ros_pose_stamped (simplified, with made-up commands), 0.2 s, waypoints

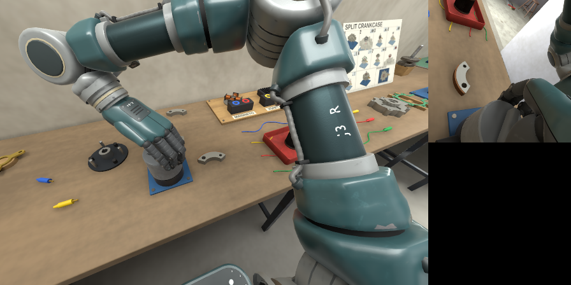R 388 5 89, -1 0 -100, -63 -78 1, 72, tips 16 3 125, 22 89 126, 4 90 125, -13 85 121, -27 87 109. Base. Head -20 45. Camera 129 -29 353, 66 -24 -71, -34 -94 0
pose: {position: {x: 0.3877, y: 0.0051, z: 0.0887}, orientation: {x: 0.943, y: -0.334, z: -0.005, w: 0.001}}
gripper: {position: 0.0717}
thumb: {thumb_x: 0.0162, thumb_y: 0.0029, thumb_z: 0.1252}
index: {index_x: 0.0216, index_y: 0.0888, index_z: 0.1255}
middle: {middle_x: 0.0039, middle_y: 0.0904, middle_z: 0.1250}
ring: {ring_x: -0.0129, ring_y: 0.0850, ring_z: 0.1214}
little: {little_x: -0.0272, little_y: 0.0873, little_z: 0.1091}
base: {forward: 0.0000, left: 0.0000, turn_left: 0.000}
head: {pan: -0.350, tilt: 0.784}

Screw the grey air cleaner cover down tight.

pose: {position: {x: 0.3862, y: 0.0030, z: 0.0885}, orientation: {x: 0.827, y: -0.563, z: -0.006, w: -0.001}}
gripper: {position: 0.0578}
thumb: {thumb_x: 0.0170, thumb_y: 0.0419, thumb_z: 0.1201}
index: {index_x: 0.0203, index_y: 0.0666, index_z: 0.1236}
middle: {middle_x: 0.0043, middle_y: 0.0772, middle_z: 0.1233}
ring: {ring_x: -0.0120, ring_y: 0.0808, ring_z: 0.1212}
base: {forward: 0.0003, left: 0.0004, turn_left: 0.000}
head: {pan: -0.339, tilt: 0.783}
